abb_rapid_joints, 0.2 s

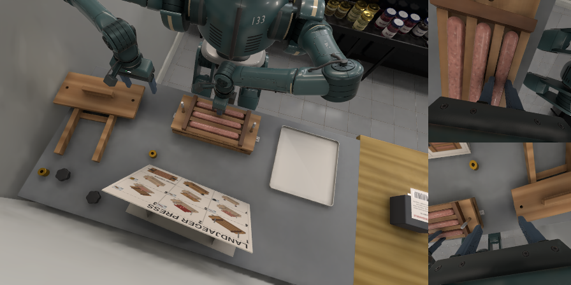R joints 138 65 -121 125 -67 91 57, 343 -270 202, -1 0 -100, -5 -100 0, 78. L joints 111 12 -110 121 -78 67 8, 296 0 83, -1 0 -100, -100 8 1, 23. Torso joints 375. Base. Camera 729 18 835, -36 -2 -93, -20 98 6
T_ROB_R: MoveAbsJ [137.7,65.5,-121.2,125.0,-67.0,90.7,57.0], vmax, fine, tool0;
T_ROB_R: g_MoveTo 77.8;
T_ROB_L: MoveAbsJ [111.1,12.1,-109.8,120.5,-78.4,67.0,7.7], vmax, fine, tool0;
T_ROB_L: g_MoveTo 23.4;
Set_torso [374.6];
Set_base [0.0,0.0,0.0];

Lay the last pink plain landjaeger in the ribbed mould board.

T_ROB_R: MoveAbsJ [137.7,65.5,-121.2,124.9,-67.0,90.7,57.0], vmax, fine, tool0;
T_ROB_L: MoveAbsJ [111.0,12.0,-109.9,120.5,-78.6,66.9,7.7], vmax, fine, tool0;
T_ROB_L: g_MoveTo 30.4;
